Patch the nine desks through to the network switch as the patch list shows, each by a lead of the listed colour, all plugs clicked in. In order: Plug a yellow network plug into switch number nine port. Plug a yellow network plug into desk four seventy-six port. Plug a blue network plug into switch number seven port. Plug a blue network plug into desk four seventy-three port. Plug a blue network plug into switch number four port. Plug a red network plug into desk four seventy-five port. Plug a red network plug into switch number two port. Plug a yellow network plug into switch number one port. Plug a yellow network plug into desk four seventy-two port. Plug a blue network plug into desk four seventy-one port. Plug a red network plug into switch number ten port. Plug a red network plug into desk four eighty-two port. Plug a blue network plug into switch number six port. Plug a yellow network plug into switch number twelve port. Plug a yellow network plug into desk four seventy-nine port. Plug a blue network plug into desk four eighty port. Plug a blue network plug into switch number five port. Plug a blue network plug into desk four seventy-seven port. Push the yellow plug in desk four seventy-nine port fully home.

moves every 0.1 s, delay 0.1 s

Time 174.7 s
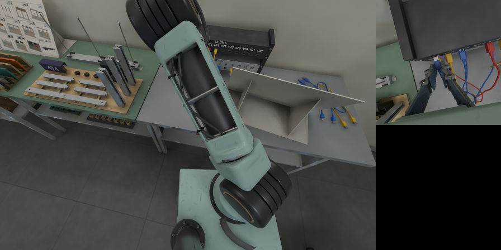C560 R492618430507595531598500478013e491533322

R501499508
R502499509
R502499511503500500500
R502499512504500499500
R502498511
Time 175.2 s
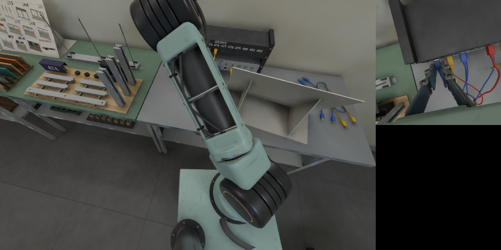C560 R493618432507595532598500478013e491535324

R503498512504499499500
R503498514
R503498516505500500500
R500502502500500500500
hold
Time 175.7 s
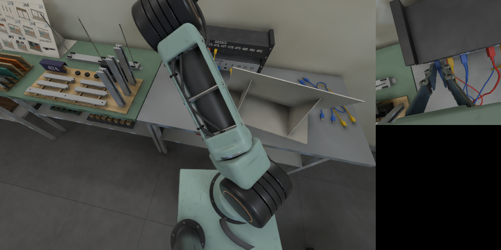C560 R493618433507595531598499478013e492536325

hold
hold
hold
hold
R500501501
hold
hold
hold
R500500500
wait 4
R500500500500500500510
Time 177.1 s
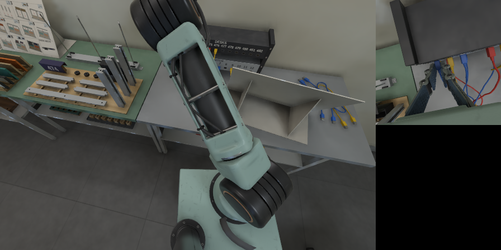C560 R493618432508595532598499479013e491535323

R500500500500500500506
hold
hold
R499496498
R499488495
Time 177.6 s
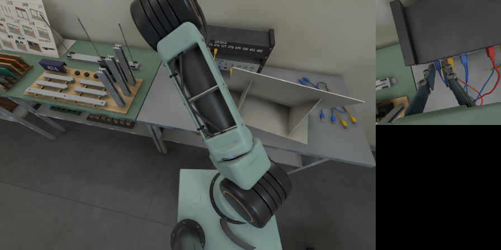C560 R493618432508595532598499479019e491535323

R498478490
R498471486
R503472483499496500504
R514480480498492500500
R524488478498488500500
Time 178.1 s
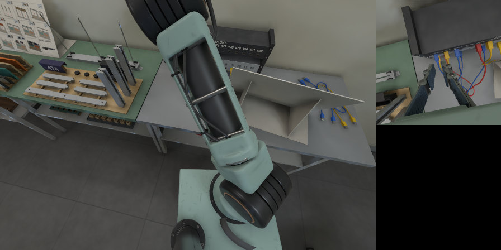C560 R493605425506595531599499483023e493527317

R531494476497484500500
R534498475497482500500
R535499475497481500500
R534499475497481500500
R535499475496482499500e523487490
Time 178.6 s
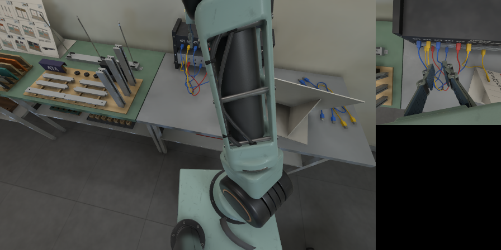C560 R511603411496596528599500515023e507513308

R535499476496482499500e520490491
R534499476496482499500
R532499477497483499500
R528499480498485499500
R520499485498488499500
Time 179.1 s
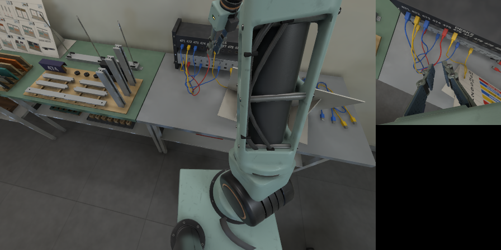C560 R529602398489597521589500547023e520507302

R514500490498492499500
R507500495499496499500
R502500498
hold
hold
hold
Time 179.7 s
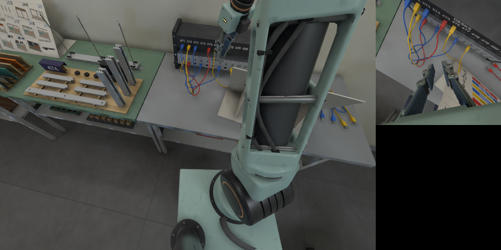C560 R534602394488598518583500555023e523506301

B500497498
B500491494
B501484489
R502500500 B501479485
B501474482
B501470480
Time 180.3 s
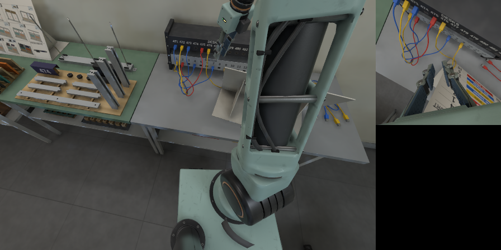C560 R534602394489598518583500555023e523506301

B501467478
B500466476
B500466476
B501467477
B501469479
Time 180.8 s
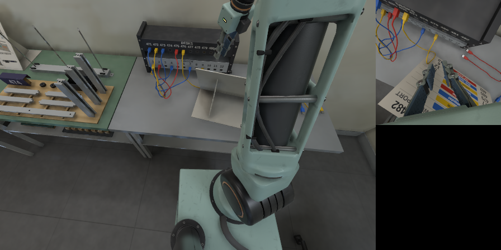C560 R534602394488598518583500555023e523506301

B501472480
B501476483
B501481487
B500487491
B500494496
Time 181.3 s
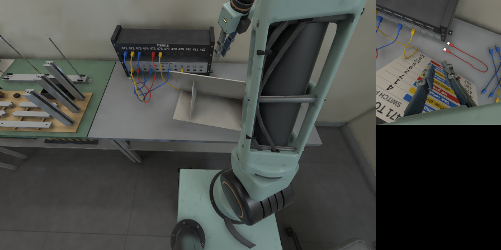C560 R534602394488598518583500555023e523506301

hold
hold
hold
hold
R501507504500496500500
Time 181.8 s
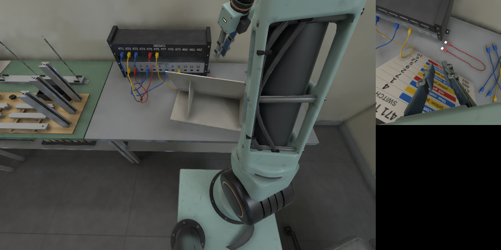C560 R534602394488598518583500555023e523506301

R502516508501492501500
R503525514502488502500
R504531517502484502500
R505535520502482502500
R505537520502482502500
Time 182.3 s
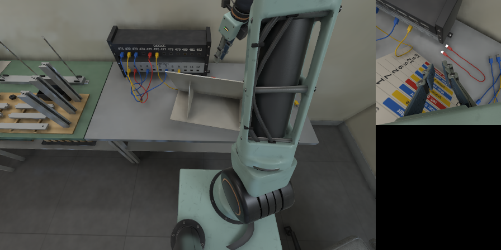C560 R535612400483597517572500569023e525510310

R505536520502482502500
R505536520502482502500
R505537521502481503500
R505535520503482503500e514531530
R504531518502485502500e511530526
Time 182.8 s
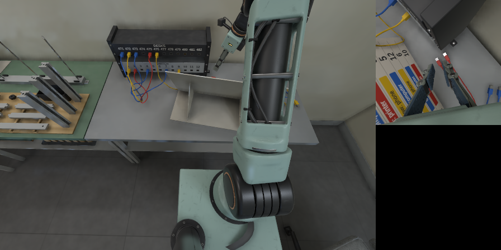C560 R538632411474596511543501590023e533525329

R503527515502487501500
R502519510501491501500
R502510506501495501500
R500504503501497501500
hold
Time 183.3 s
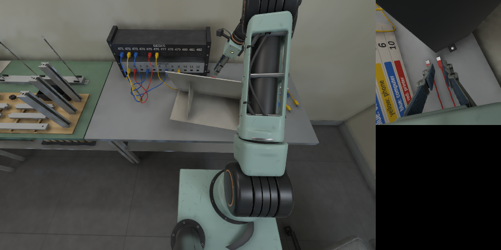C560 R539644418469595507523500597023e538537339

R500500500
hold
R500501500
R500510500500499500500
R500519501500497500500
R501522501500497500500
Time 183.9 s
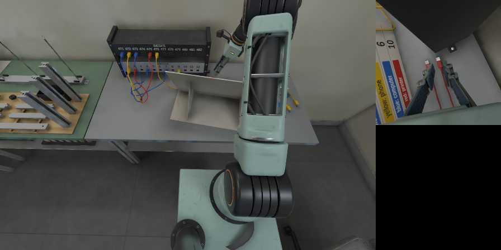C560 R539647418468594507521500598023e539539340

R501519501
R500515500501499500500
R500511500
R500505500500500500500
R500502500
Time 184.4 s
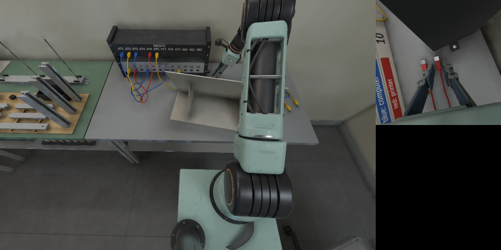C560 R540656419468594506518500598023e540544343

hold
R500500500500500500477
hold
hold
hold
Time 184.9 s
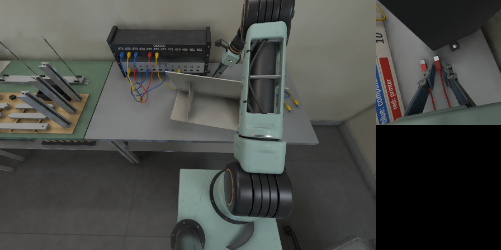C560 R540656419468594506518500598015e540544343

hold
hold
hold
hold
R500489499
R500479497500502500500
